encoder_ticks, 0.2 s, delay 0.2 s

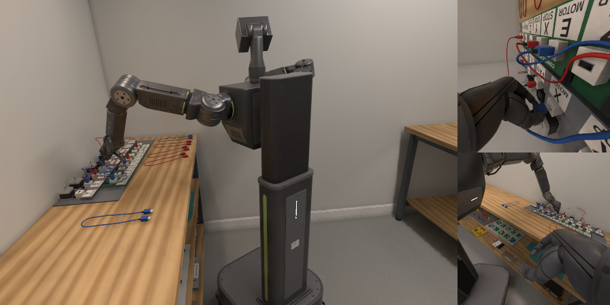R joints -55 118 54 126 142 -51 -25, 331 -121 196, -45 14 -88, 29 96 0, 17, tips 12 19 105, 13 60 105, 5 36 63, -8 33 56, -18 32 50. L joints -56 130 -3 85 141 23 -62, 579 548 58, 41 61 -68, -84 54 -2, 7, tips 14 -25 104, 13 -52 106, 5 -37 56, -8 -35 50, -18 -34 45. Torso joints 685. Base. Camera -782 702 526, 78 -51 -36, -57 -82 -6
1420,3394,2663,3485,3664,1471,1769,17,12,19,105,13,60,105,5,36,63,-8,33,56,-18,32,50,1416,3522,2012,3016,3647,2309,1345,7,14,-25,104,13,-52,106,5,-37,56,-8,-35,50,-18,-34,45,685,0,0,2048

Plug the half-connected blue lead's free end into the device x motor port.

1419,3395,2663,3484,3665,1471,1769,16,13,19,105,13,60,105,5,36,63,-8,33,56,-17,32,50,1403,3575,1980,3024,3751,2340,1340,0,14,-29,103,14,-46,104,5,-37,56,-9,-35,50,-17,-34,46,685,0,0,2048
